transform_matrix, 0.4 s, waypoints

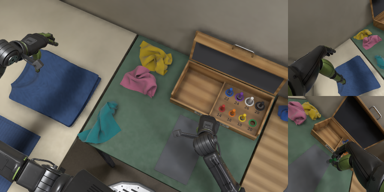R 493 -157 969, 0 0 -100, 99 17 0, 5, tips 15 35 124, 24 54 125, 6 56 125, -10 42 56, -22 41 52. L 421 450 1225, 0 0 -100, -100 -1 0, 96, tips 15 12 123, 21 -106 124, 4 -106 125, -13 -107 122, -28 -104 102. Base. Camera 84 -174 2371, 29 19 -94, 45 -89 -4
right matrix: -0.171 0.985 0.001 0.493 0.985 0.171 -0.002 -0.157 -0.002 0.001 -1.000 0.969; gripper: 0.005; thumb: 0.015 0.035 0.124; index: 0.024 0.054 0.125; middle: 0.006 0.056 0.125; ring: -0.010 0.042 0.056; little: -0.022 0.041 0.052
left matrix: 0.009 -1.000 -0.002 0.421 -1.000 -0.009 -0.003 0.450 0.003 0.002 -1.000 1.225; gripper: 0.096; thumb: 0.015 0.012 0.123; index: 0.021 -0.106 0.124; middle: 0.004 -0.106 0.125; ring: -0.013 -0.107 0.122; little: -0.028 -0.104 0.102
base: 0.000 0.000 0.000

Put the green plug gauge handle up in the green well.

right matrix: -0.113 0.994 0.007 0.530 0.994 0.113 0.003 -0.216 0.002 0.007 -1.000 0.975; gripper: 0.000; thumb: 0.015 0.042 0.122; index: 0.023 0.050 0.124; middle: 0.006 0.052 0.123; ring: -0.010 0.043 0.056; little: -0.022 0.042 0.052
